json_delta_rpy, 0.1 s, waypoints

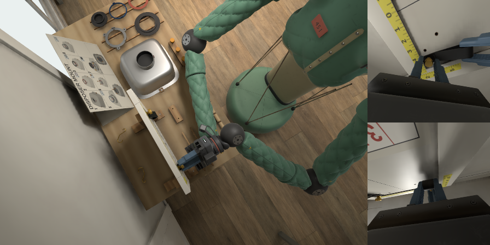R 784 118 298, 71 0 70, 0 100 0, 25. L 785 117 386, 100 0 -1, 0 57 -83, 27. Base. Camera 769 112 1261, -7 -14 -99, -86 51 -1

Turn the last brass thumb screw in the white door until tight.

{"right": {"position": {"x": -0.3, "y": -0.2, "z": -0.1}, "rotation": {"roll": -0.1, "pitch": 0.7, "yaw": 0.1}, "grip": 0.00}, "left": {"position": {"x": -0.1, "y": 1.0, "z": 0.1}, "rotation": {"roll": -10.7, "pitch": 0.0, "yaw": -0.1}}}
